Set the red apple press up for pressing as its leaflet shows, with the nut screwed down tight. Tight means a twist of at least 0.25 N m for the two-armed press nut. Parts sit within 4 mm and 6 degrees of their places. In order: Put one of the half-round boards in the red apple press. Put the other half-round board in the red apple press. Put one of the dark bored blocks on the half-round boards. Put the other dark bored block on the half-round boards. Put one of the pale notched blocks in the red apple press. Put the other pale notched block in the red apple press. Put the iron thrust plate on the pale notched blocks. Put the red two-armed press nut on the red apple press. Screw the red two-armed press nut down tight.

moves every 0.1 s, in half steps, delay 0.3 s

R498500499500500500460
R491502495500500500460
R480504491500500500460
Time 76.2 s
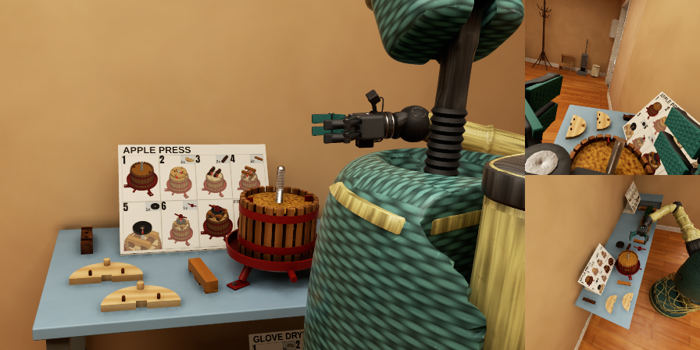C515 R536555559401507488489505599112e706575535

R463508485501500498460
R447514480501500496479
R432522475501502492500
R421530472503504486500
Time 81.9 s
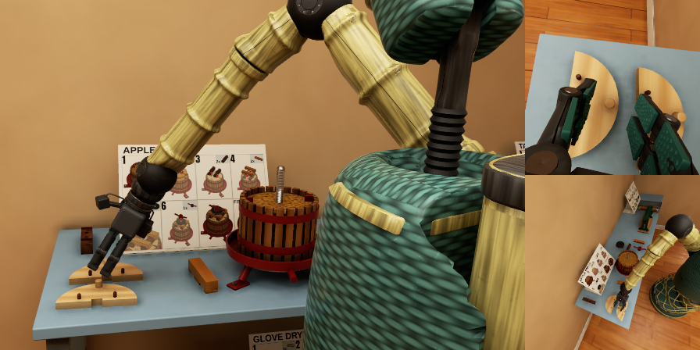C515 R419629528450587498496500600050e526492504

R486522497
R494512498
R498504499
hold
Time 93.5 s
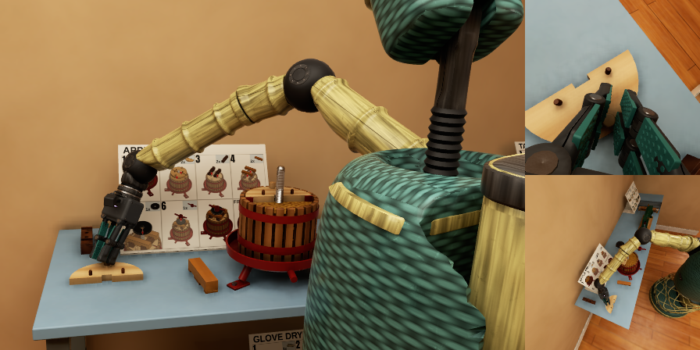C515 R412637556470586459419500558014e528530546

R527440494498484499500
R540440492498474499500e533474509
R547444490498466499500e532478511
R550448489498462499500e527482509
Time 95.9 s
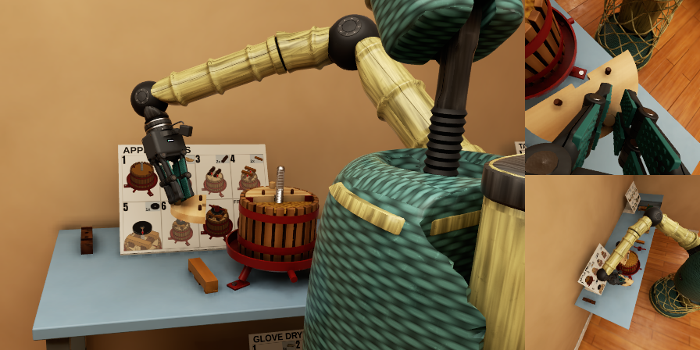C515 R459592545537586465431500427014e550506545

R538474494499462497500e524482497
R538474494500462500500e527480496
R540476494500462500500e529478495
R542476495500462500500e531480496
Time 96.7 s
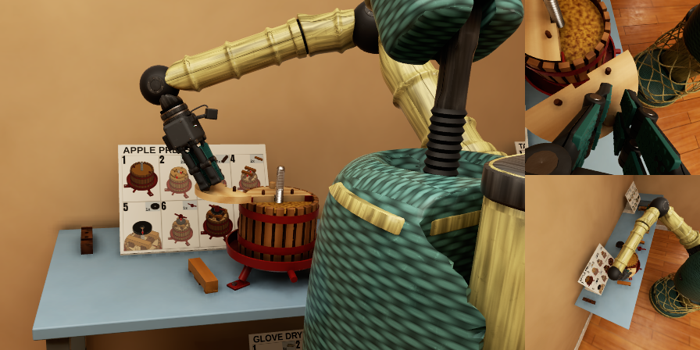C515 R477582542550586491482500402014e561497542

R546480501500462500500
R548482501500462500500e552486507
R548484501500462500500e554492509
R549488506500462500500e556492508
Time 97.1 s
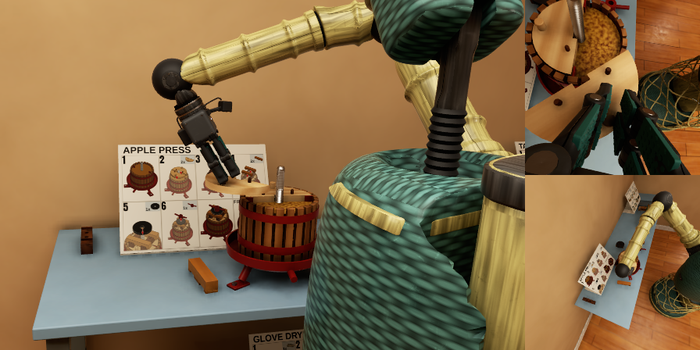C515 R486578542551586505511500401014e569493542

R551492506501462498500e561494508
R555496506501462498500e564498511
R556500508500462500500
R558506509498464499500
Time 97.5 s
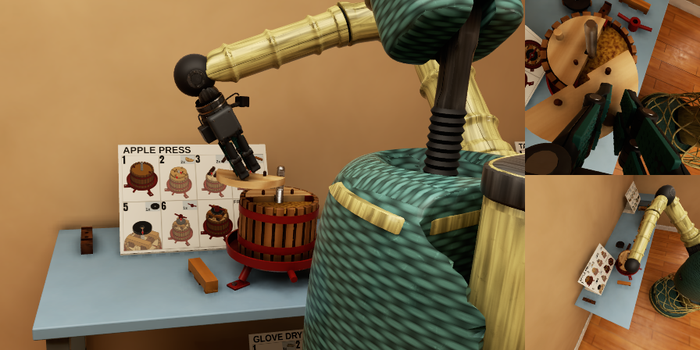C515 R497575543547586520539500408014e582490543

R559512511498464499500
R559520513500464500500e575518521
R554524514500466500500e573524522
R546528515500474500500e559524520
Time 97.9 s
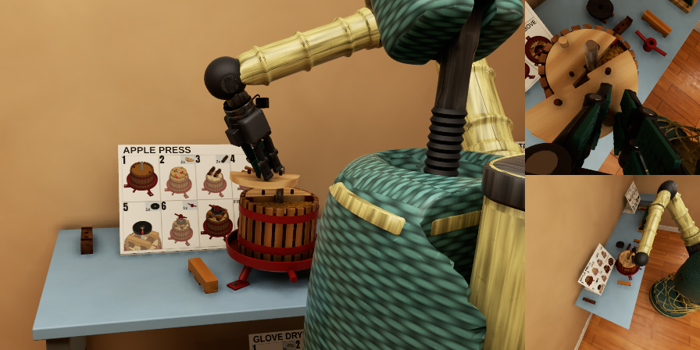C515 R509576545540586532563500423014e596490546

R535532516500480500500e545522517
R520530515e525518515
R510526514e509514511
R502516507500500500500
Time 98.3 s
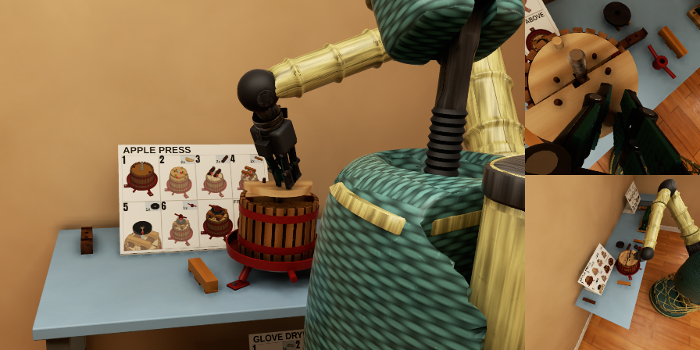C515 R520582548531586541579500439014e612495550

hold
hold
hold
R497502503
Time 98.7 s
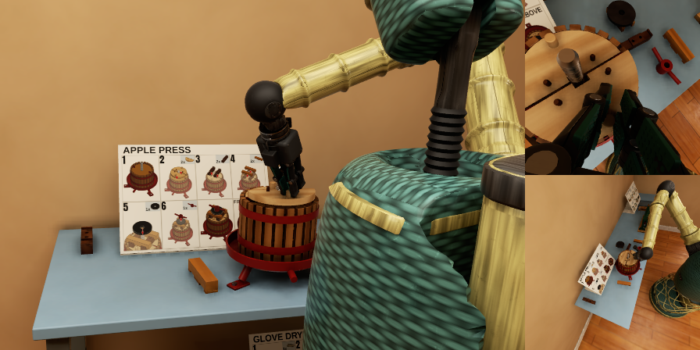C515 R522587551530586541581500441014e615498553

R496504505502500501500
R497504503
R500504500
R500508500
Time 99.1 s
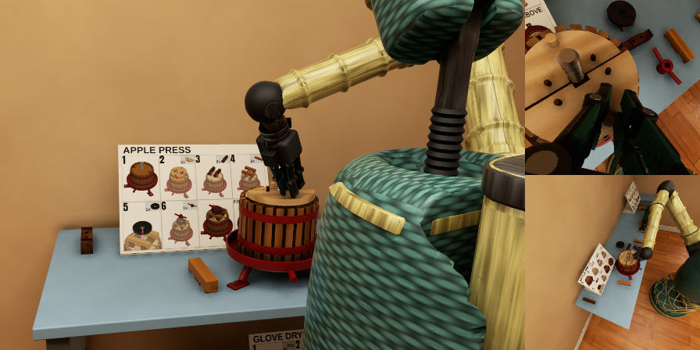C515 R522587551530586542581500441014e615498553

R500510500
R500512500
R501512498
R499510497
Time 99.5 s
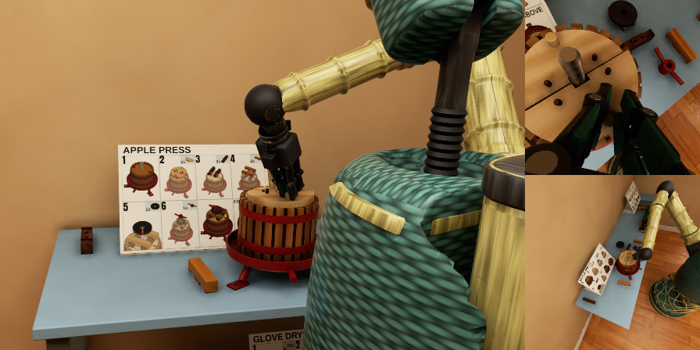C515 R522589551530586542581501441014e614498553

R498508499
R498506499
hold
R501500498
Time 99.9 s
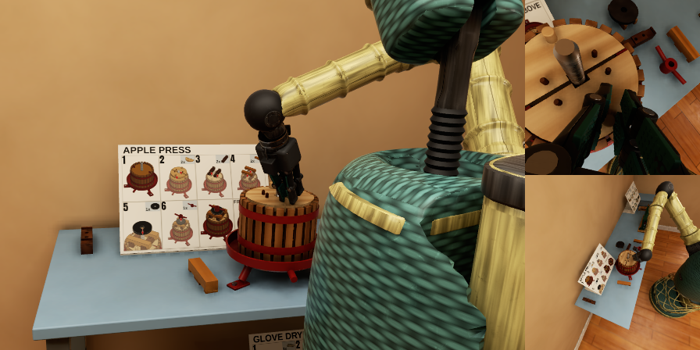C515 R522591551530586542581501441014e613499554

hold
R500500500500500500519
hold
hold
hold
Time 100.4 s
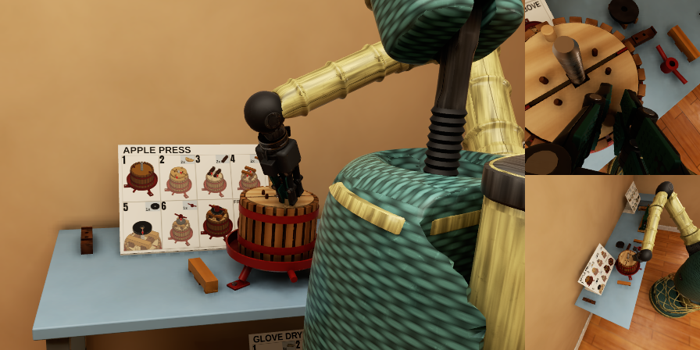C515 R522592551529586542581501441014e613499554

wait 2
R500486500e506502500
R500470500e512496496
R502454501e516488489
R508442503500502500500e527484484
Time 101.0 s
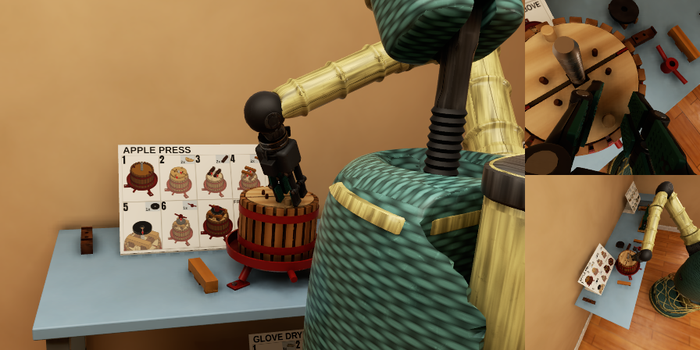C515 R522592551529586542581501441034e613499554

R530442516497508501500e553494486
R558452534495514503526e578508492
R576474551495520503500e590522501
R579496560494524504500e589534506
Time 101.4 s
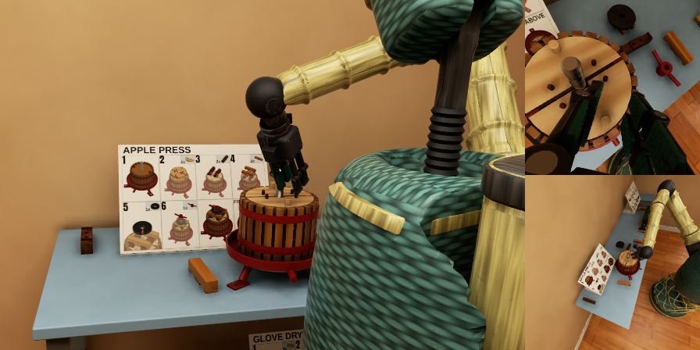C515 R522583552529586542581501441034e617497552

R572520564494526504500e578544511
R566538568494528504500e565548515
R555554569496530505500e551552519
R545562568496530507500e539552521
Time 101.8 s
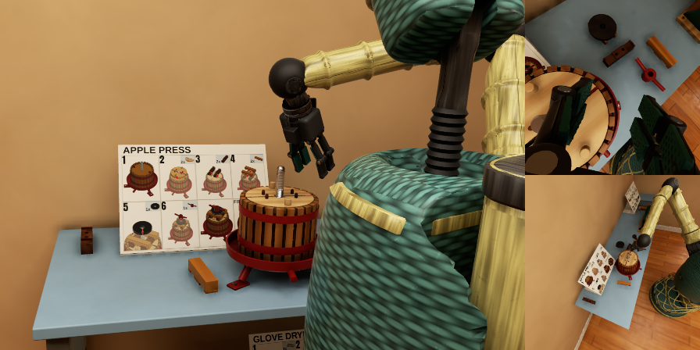C515 R537576561532588534572501431060e635502551

R538570563496530507500e531550521
R533576559496530507500e525548521
R527584553497528508500e520550521
R523588550497528508500e516550522
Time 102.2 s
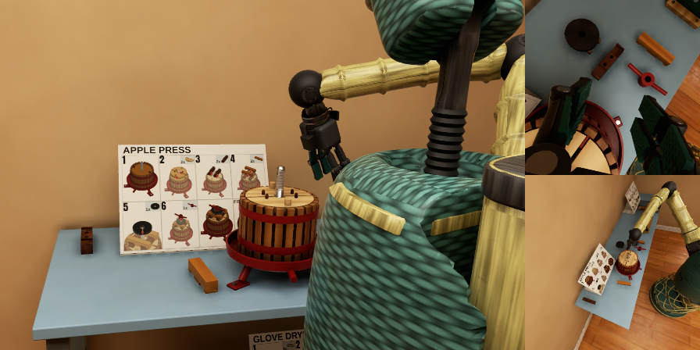C515 R549587576534591523555500417060e647513555

R521590545497526508500e512548521
R517592537497524508500e510546520
R512590527500520506500e506542519
R510582520500514506500
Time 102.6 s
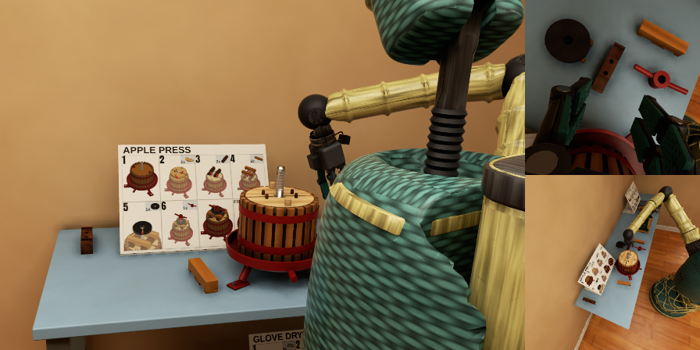C515 R556605588533594512536500407060e652523560

R507564511501508504500
R505544504
R501522498
R501506498
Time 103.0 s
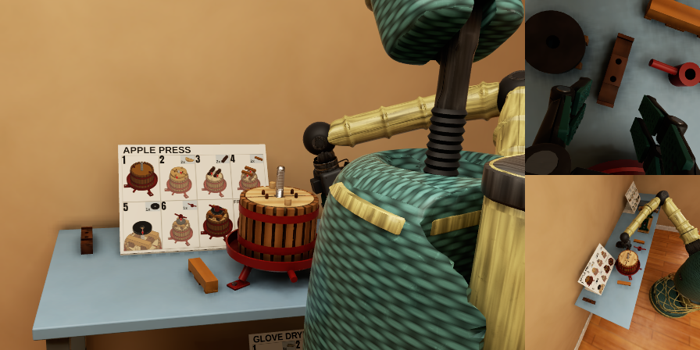C515 R559624595529595506521499402060e653532564

hold
hold
hold
R498498499
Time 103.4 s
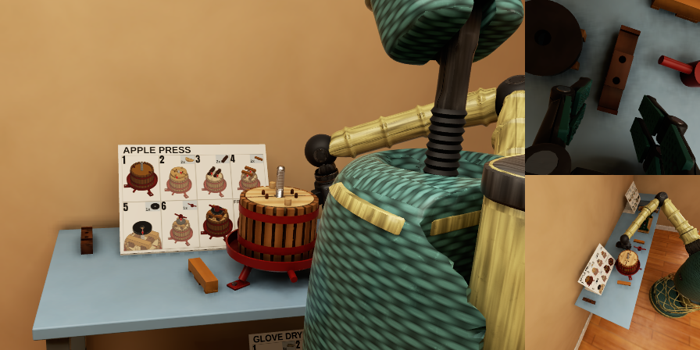C515 R560630596529596506520500402060e653534565

hold
R496496499
hold
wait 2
R504514501
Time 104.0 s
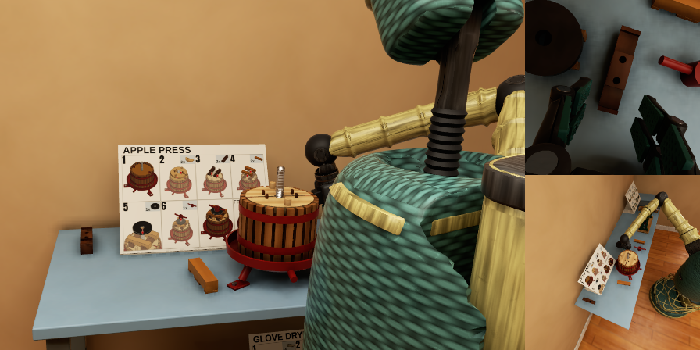C515 R560630596529596506520500402060e652534565

R508528503e504516506
R510538501500502500500e504522508
R512540502e504520506
R510536501e503516505
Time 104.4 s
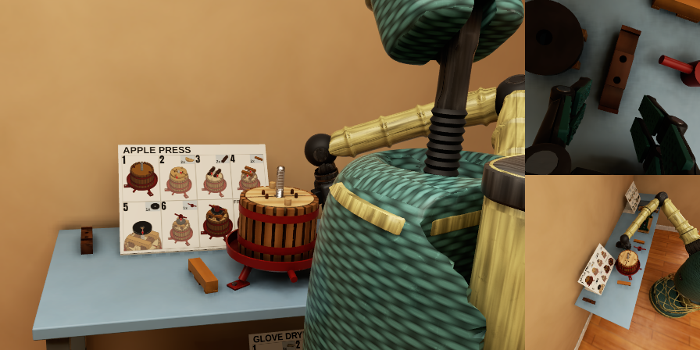C515 R560631596529596506520500402060e652534565

R506524500
R503512499
hold
hold
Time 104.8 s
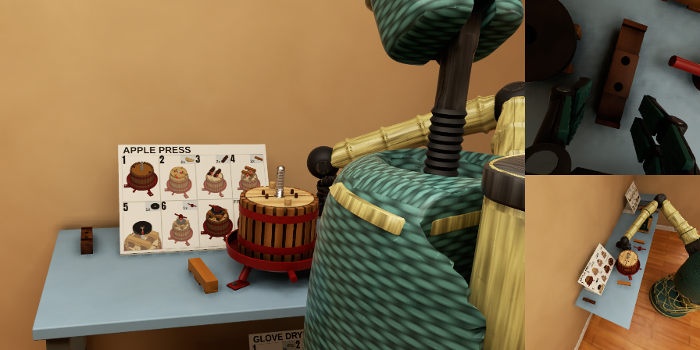C515 R562639597529596505519500402060e653538567

R500498500500500500460
R500500500500500500460
R500500500500500500460
R499500497500500500466
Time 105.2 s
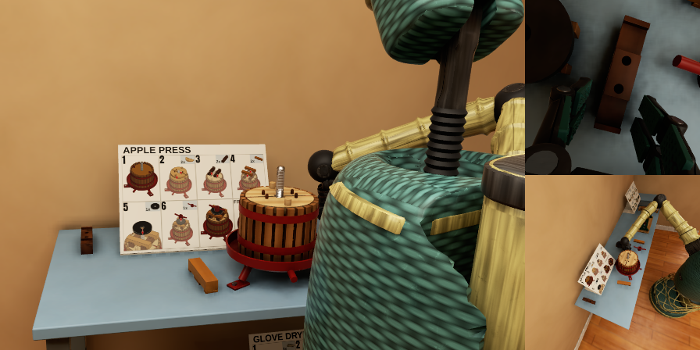C515 R563641597529596506519500402060e653539567

hold
hold
R500498500
hold
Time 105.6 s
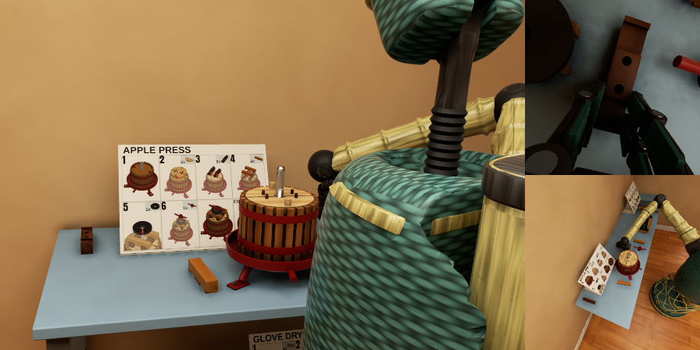C515 R563641597529596506519500402029e653539567

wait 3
R498484499
R498466499
R494444498500494500500e508484490
R489426496500488500500e509478486
